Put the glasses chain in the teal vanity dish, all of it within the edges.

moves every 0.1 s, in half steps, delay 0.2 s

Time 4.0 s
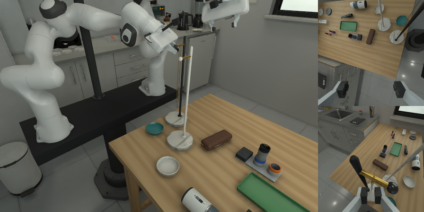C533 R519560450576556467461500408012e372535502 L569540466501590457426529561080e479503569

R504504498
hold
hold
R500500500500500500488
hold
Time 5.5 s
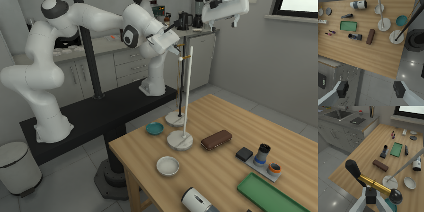C533 R520561450576556467461500408000e375535501 L569540466501590457426529561080e479503569

hold
hold
hold
hold
hold
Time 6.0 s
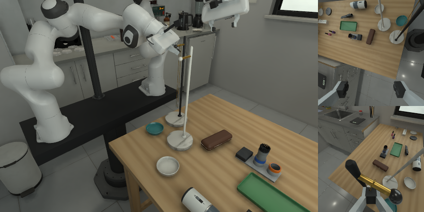C533 R520561450576556467461500408000e375535501 L569540466501590457426529561080e479503569

hold
hold
hold
hold
hold
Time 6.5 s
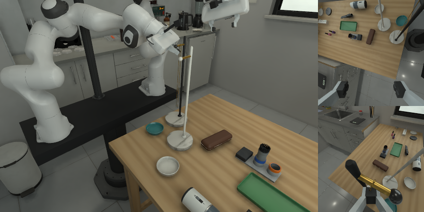C533 R520561450576556467461500408000e375535501 L569540466501590457426529561080e479503569

hold
hold
hold
hold
hold
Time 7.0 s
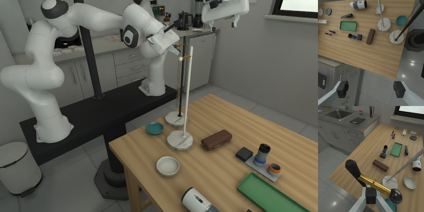C533 R520561450576556467461500408000e375535501 L569540466501590457426529561080e479503569

hold
hold
hold
hold
hold
